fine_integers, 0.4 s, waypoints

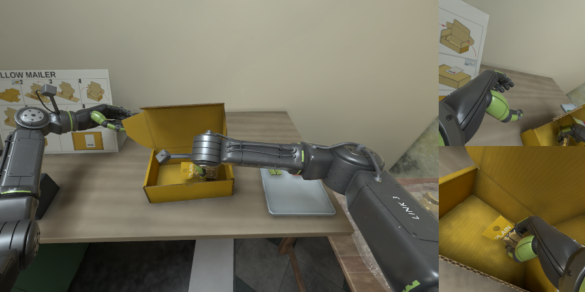R 505 26 884, -2 0 -100, 100 4 -2, 9, tips 15 34 123, 23 59 125, 6 59 125, -10 42 58, -22 41 53. L 641 274 1005, 1 -89 -46, -100 -1 0, 60, tips 15 -9 125, 21 -84 125, 4 -85 125, -13 -84 122, -27 -87 109. Base. Head -3 41. Camera 108 -3 1353, 75 -4 -66, -5 -100 0
50518,2649,88430,-21671,-22554,136,947,1545,3449,12318,2303,5912,12460,620,5880,12510,-988,4172,5825,-2169,4099,5324,64141,27442,100528,15650,-15397,9501,5984,1489,-948,12456,2082,-8407,12503,386,-8457,12549,-1276,-8446,12172,-2720,-8656,10927,0,0,0,-548,7151

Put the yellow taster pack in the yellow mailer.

50519,2654,88118,-21671,-22555,137,1209,1545,3245,12320,2303,6110,12459,621,6086,12517,-996,4170,5815,-2140,4101,5340,64149,27452,100525,15654,-15395,9495,6030,1549,-894,12443,2079,-8424,12504,387,-8500,12536,-1278,-8449,12168,-2771,-8603,10938,-1,-2,-1,-529,7124
